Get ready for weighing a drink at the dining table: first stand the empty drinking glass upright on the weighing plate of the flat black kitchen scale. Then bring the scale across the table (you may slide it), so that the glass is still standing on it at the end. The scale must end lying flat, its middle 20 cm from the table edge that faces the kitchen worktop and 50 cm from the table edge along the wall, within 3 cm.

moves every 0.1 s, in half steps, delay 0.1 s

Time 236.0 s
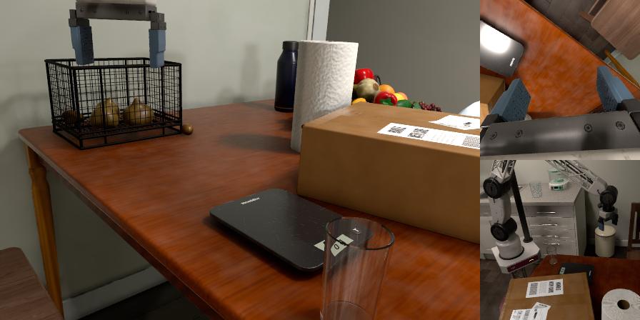C519 R459514393500600500400500507094e538380288

hold
R504502496500502500500
R515504489500504500500
R532508476500508500500
R551512462500514500500
R568516449500520500500
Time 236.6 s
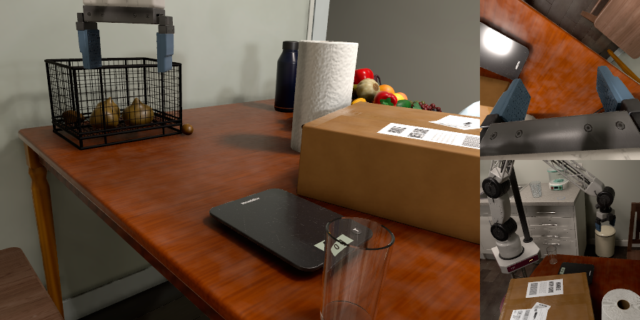C519 R464516390500600500401500511094e540379286

R579520442500522500500
R583520438500522500500
R583520438500524500500
R585520439500524500500
R585522439500524500500
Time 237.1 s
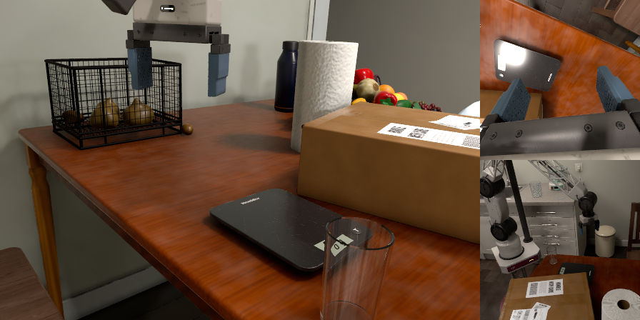C519 R484521374500600500405499531094e552374274

R583520438498522498500
R583520440498522498500
R583520438500524500500
R583520438500524500500
R581522440500524500500
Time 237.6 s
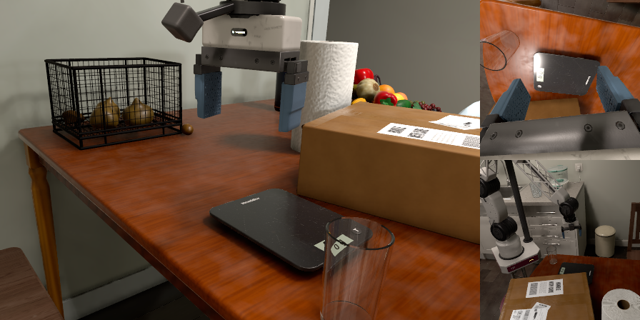C519 R507526358499600500414499551094e563371260

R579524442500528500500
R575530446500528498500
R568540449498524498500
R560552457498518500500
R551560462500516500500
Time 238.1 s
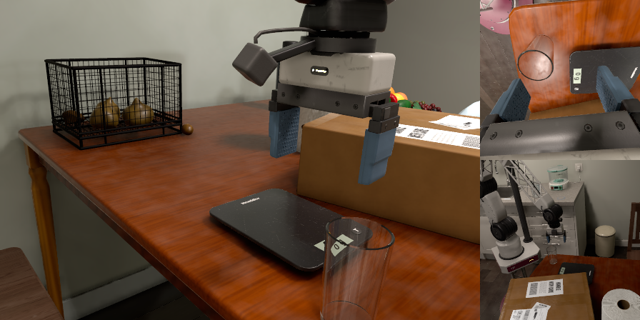C519 R526535344500600500428500569094e571370248

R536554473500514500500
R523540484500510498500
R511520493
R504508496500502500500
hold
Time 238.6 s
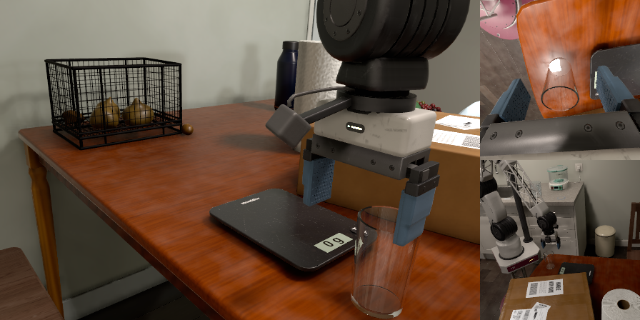C519 R533545339500600500434500575094e571372250

hold
hold
R504498502
R511498507
R525498516
R536500523
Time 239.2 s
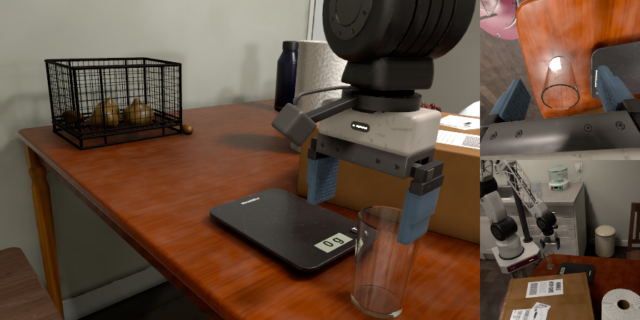C519 R535545340500600500434500575094e571372250

R540502525
R538506523
R529508518
R519508512
R507504507
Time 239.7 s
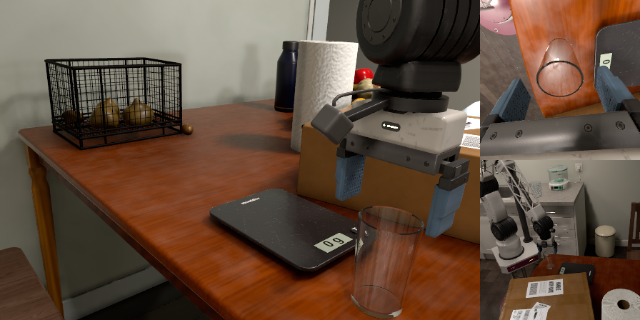C519 R544546345500600500434500575094e571372254

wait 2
R500500500
hold
R500502500
R500506500
R500510500
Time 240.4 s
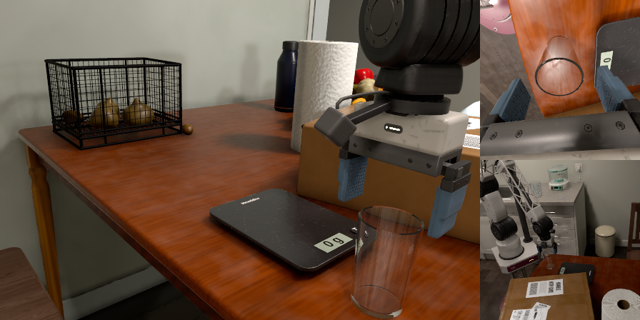C519 R544547346500600500434500575094e571372255

R500512500
R500512500
R500512500
R500510500
R500510500
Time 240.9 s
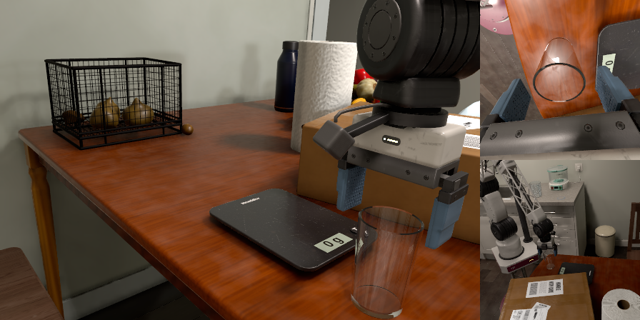C519 R544550346500600500434500575094e570373258

R500512500500500500496
R500512500
R500512500500500500492
R500510500
R500512500500500500493
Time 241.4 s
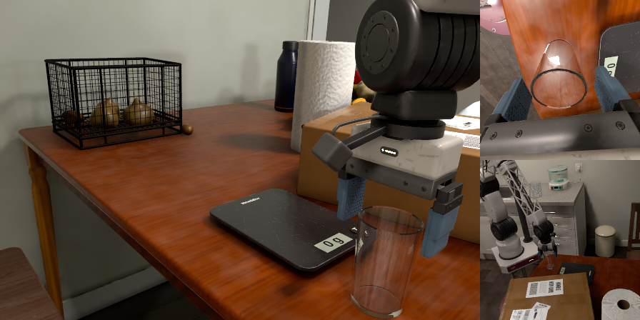C519 R544553346500600500434500575086e569374260

R500512500
R500510500
hold
hold
R500498500500500500473
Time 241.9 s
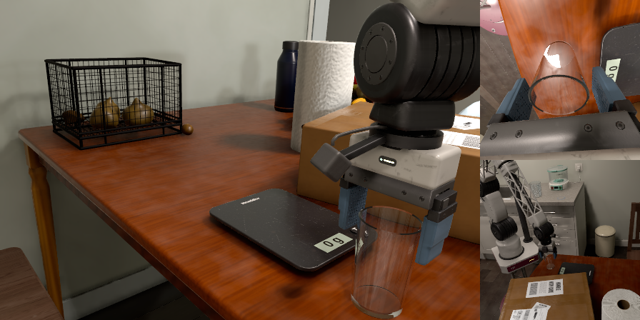C519 R544555346500600500434500575082e569375263

R500500500
hold
R500500500
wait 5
R500492500
R500482500
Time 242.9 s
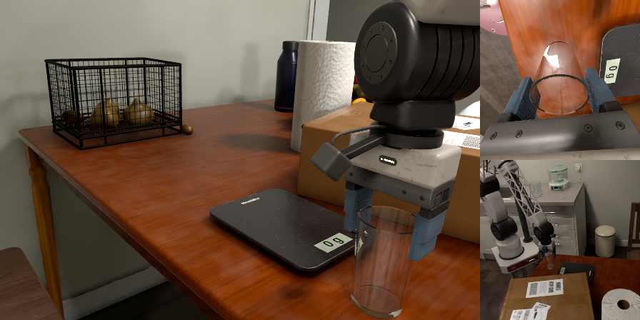C519 R544555346500600500434500575067e569375263

R500466500
R500458500
R500462500
R500472500
hold
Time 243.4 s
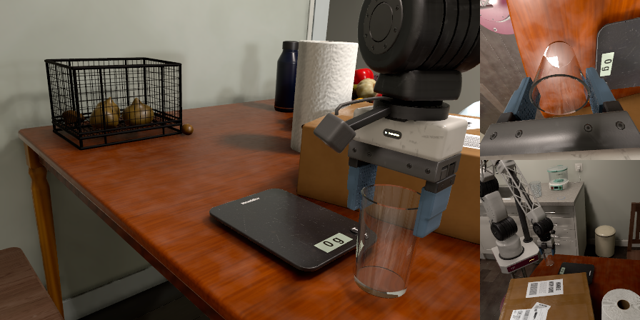C519 R544547346500600500434500575067e571372255

R500494502
hold
hold
hold
R495498508
R490496519
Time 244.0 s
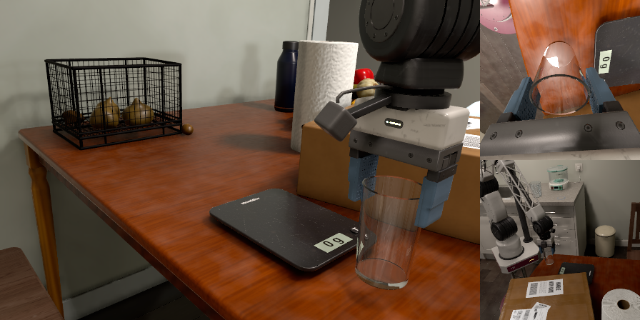C519 R544545346500600500434500575067e571372254

R481492537
R472488554
R460486573
R453486585
R451490590
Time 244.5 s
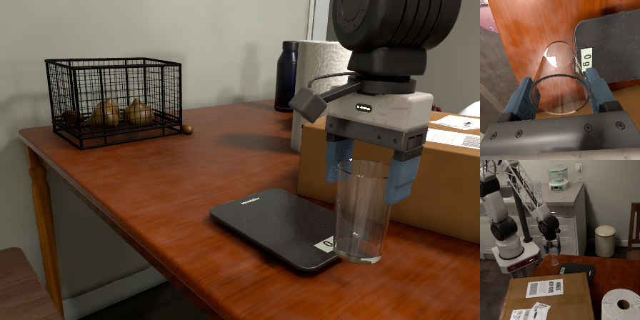C519 R538543358500600500434500575067e568373262

R450492592
R450498592
R451500590
R453504585
R458506579
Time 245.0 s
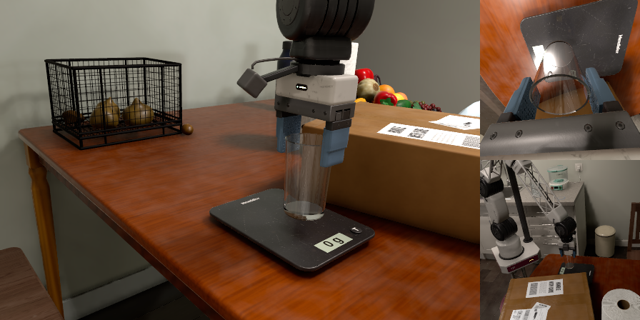C519 R525542381500600500434500575067e561377281

R467514560
R479520540
R490528519
R495532508
R500526500
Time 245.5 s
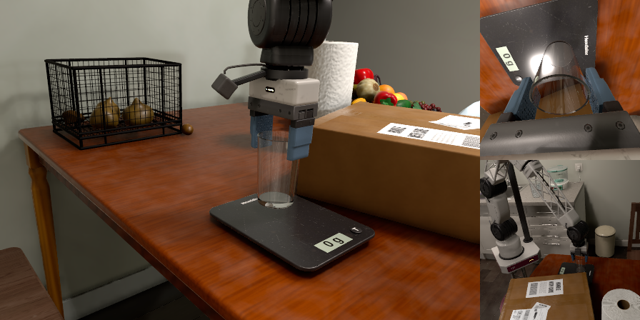C519 R518546395500600500434500575067e555382295

R500516500500500500527
R500508500
hold
hold
hold
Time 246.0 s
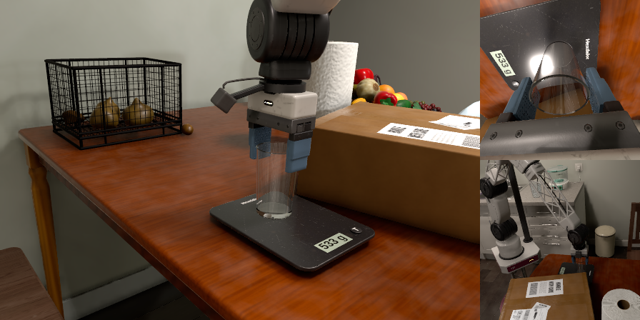C519 R518550395500600500434500575075e554384297

hold
hold
hold
R500486498
R502472498
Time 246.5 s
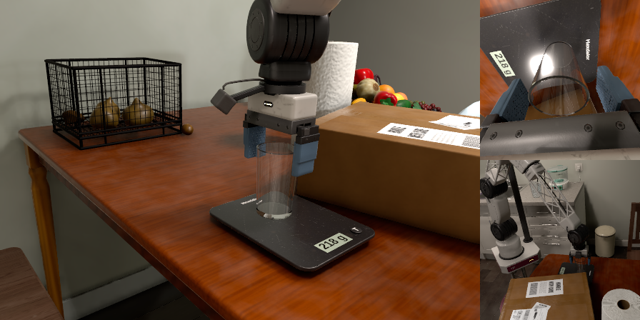C519 R518551395500600500434500575094e554384298

R504452496
R511442489502500500492
R527454468506500504500
R544478447509500509483
R558496430513500511500
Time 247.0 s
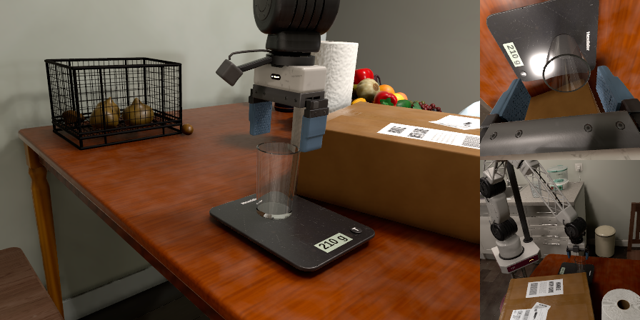C519 R520540392499600502434498575094e558379287

R565502421515500511488
R567508419515500513500
R562518425517500515492
R549540444519500516500
R531560464519500516492
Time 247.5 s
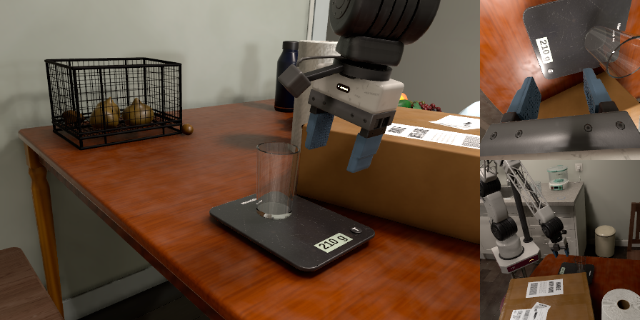C519 R536541373487598515436480574059e569374265

R513570483517500515500
R502568496515500513500
R496566504515500511500e501556508
R496564506511500509500
R496560506509500507500
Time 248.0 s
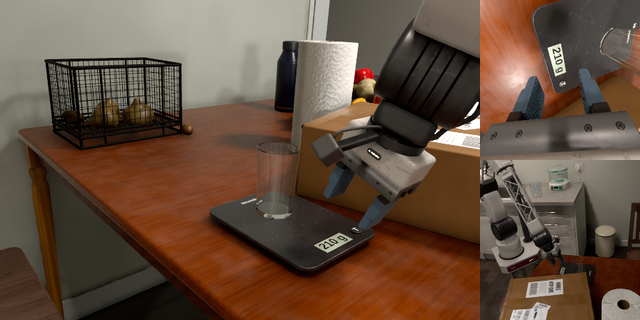C519 R540558368475592529439461569051e571384265

R496546506507500507500
R496532506
R498516504502500502500
hold
hold
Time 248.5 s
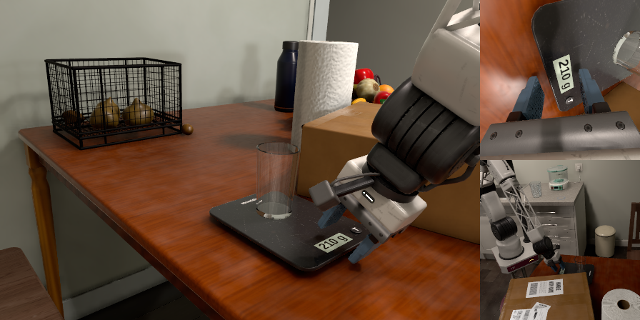C519 R539569370471589534441455567051e571397263

hold
hold
R496504504
R493508507
R491510509
R489512511
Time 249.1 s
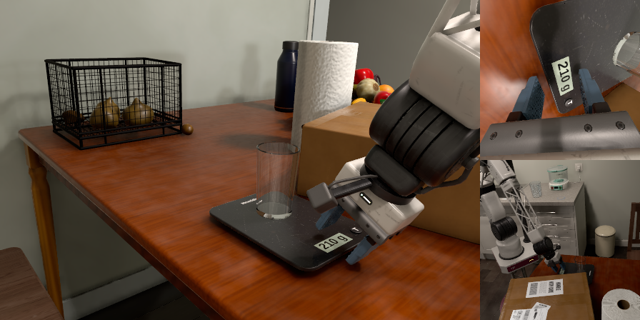C519 R539570370470589534441455567051e571398264

R487508515
R485502517
R478498524
R471500534
R464500543
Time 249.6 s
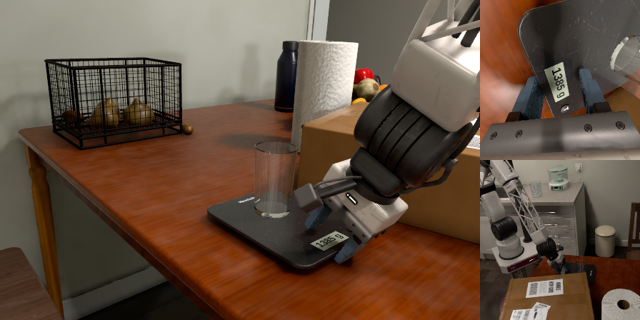C519 R535571374471589534441455567052e569399269

R460498551
R453498556
R453498556
R453498556
R454496554
